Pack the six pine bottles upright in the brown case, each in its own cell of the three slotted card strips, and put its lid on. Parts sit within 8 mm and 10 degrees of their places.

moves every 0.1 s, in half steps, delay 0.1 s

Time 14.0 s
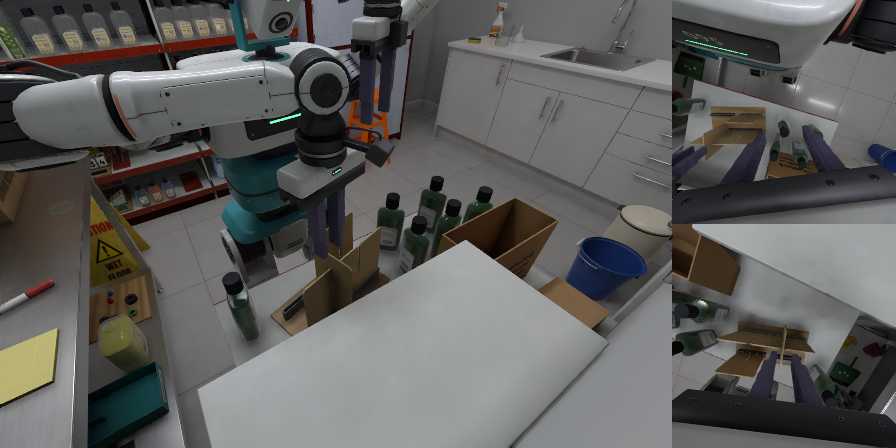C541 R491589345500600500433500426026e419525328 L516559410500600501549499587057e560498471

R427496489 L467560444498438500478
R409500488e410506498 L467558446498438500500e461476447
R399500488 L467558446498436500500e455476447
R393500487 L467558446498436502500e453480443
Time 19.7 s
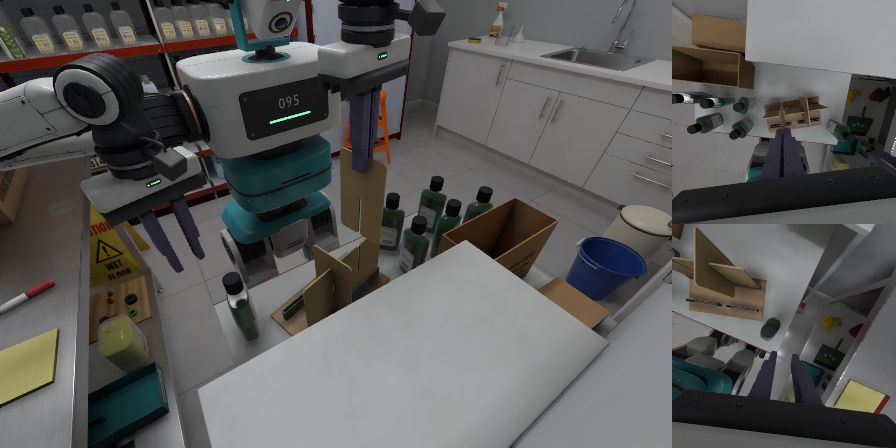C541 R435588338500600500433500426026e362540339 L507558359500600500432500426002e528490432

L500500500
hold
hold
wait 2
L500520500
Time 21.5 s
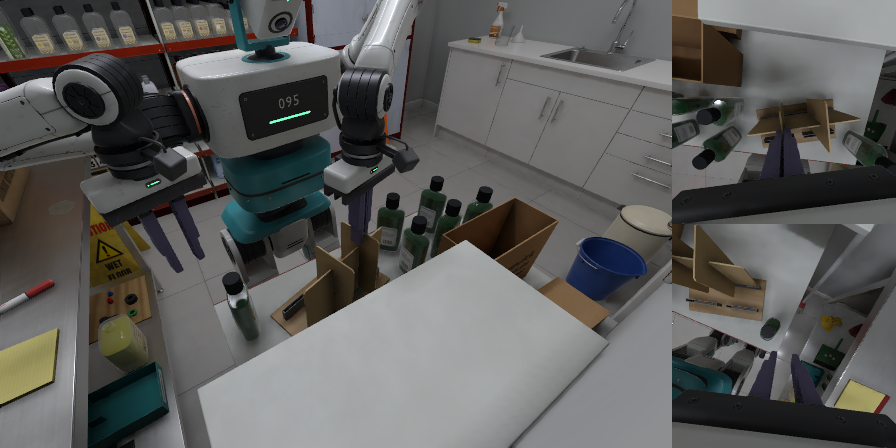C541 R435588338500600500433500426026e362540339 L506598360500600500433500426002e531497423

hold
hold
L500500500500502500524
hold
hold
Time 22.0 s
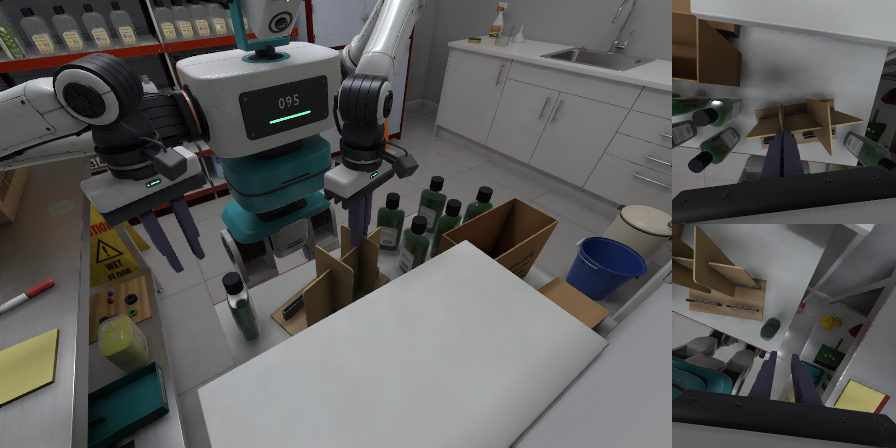C541 R435588338500600500433500426026e362540339 L506599360499600500432500427002e531498422

hold
hold
hold
hold
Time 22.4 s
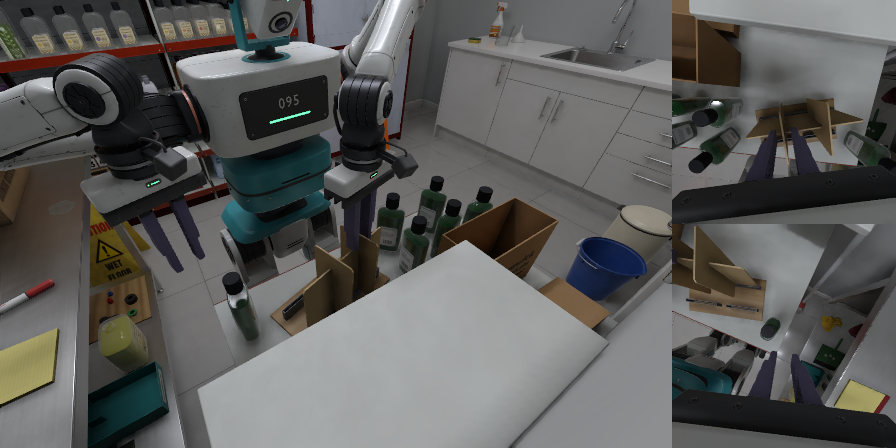C541 R435588338500600500433500426026e362540339 L506599360499600500432500427026e531498422

hold
L500490500
L500478500
L500462500
L500452500
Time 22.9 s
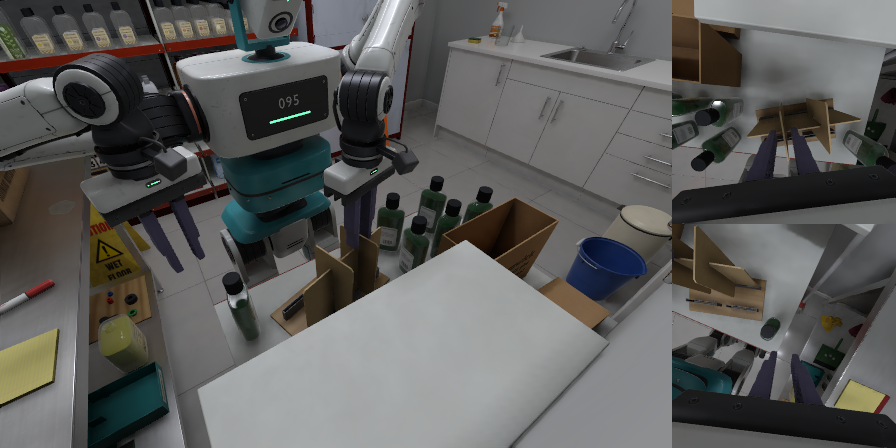C541 R435588338500600500433500426026e362540339 L506596360500600500432500427026e531497424

L500462498500508500500
L496480496500518498500
L493492492500536500500
L491498489500550500500
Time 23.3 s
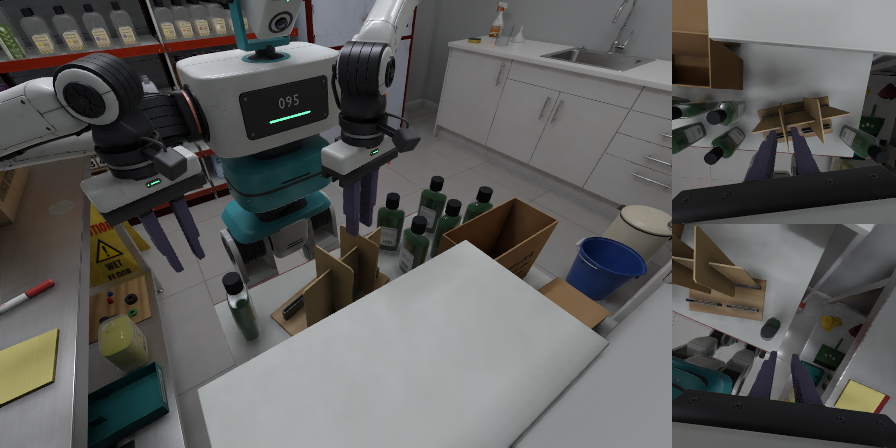C541 R435588338500600500433500426026e362540339 L506589359500600500427500431026e532496425

L489500487500558500500
L487502485500562500500e505518482
L485502483500564500500
L485500483500564500500
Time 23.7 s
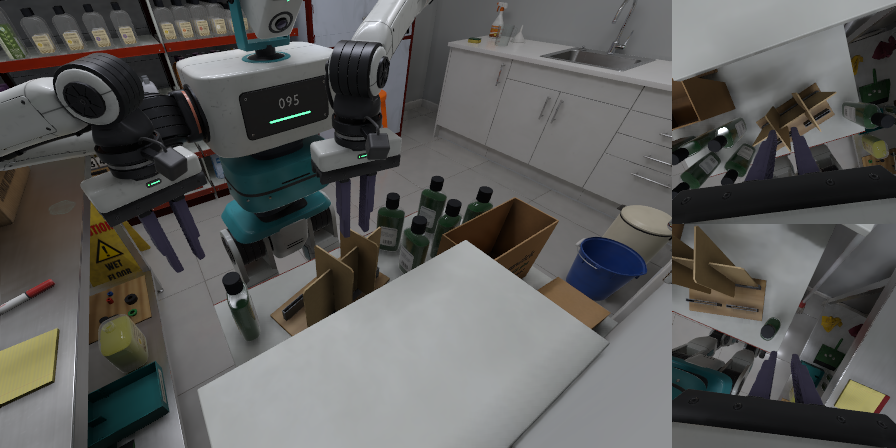C541 R435588338500600500433500426026e362540339 L504589356500600500405500468026e534500422

L487500485500564500500
L491500487500564500500
L493500492500564500500
L494500494500562500500
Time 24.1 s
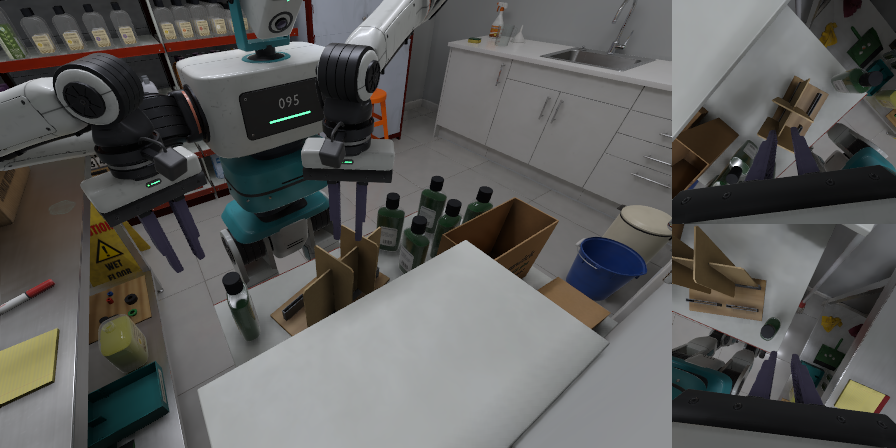C541 R435588338500600500433500426026e362540339 L501589353500600500401500516026e535505417

L496500498500560500500
L498500500500556500500e510510499
L500504500500540500500
L500506500500524500500
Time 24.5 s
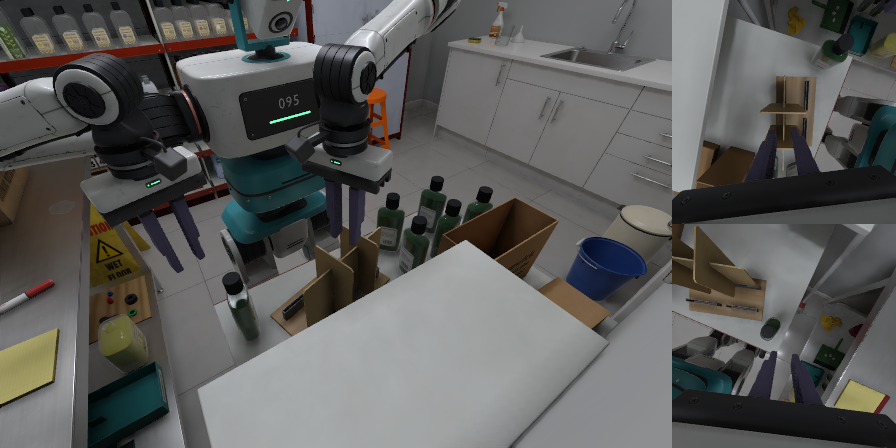C541 R435588338500600500433500426026e362541339 L500589352500600500421500561026e538509416

L500506500500512500500
hold
hold
hold
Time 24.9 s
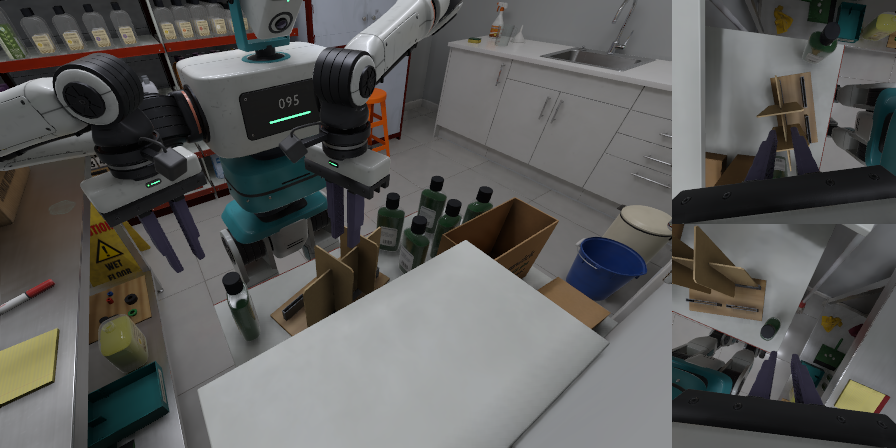C541 R435588338500600500433500426026e362541339 L500590352500600500426500567026e538509415

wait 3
L500518500
L500538500
L500552502
L500558500
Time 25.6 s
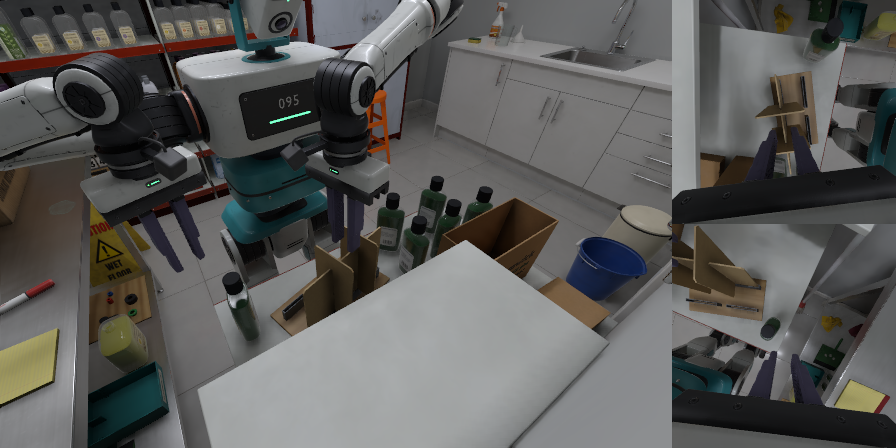C541 R435588338500600500433500426026e362541339 L500594352500600500426500567026e539511414

L500554500
L500542500e501512492
L500524500e498504496
hold
